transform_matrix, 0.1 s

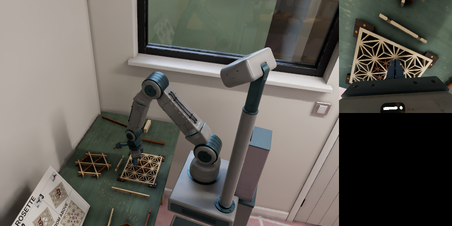R 455 -30 879, 0 -1 -100, 62 -79 0, 2. Base. Camera -65 968 2064, 25 -76 -59, -94 -35 5
matrix: 0.788 0.616 -0.005 0.455 0.616 -0.788 -0.008 -0.030 -0.009 0.004 -1.000 0.879; gripper: 0.002
base: 0.000 0.000 0.000

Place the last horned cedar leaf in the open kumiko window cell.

matrix: 0.777 0.629 0.004 0.456 0.629 -0.777 -0.006 -0.030 -0.001 0.007 -1.000 0.877; gripper: 0.000
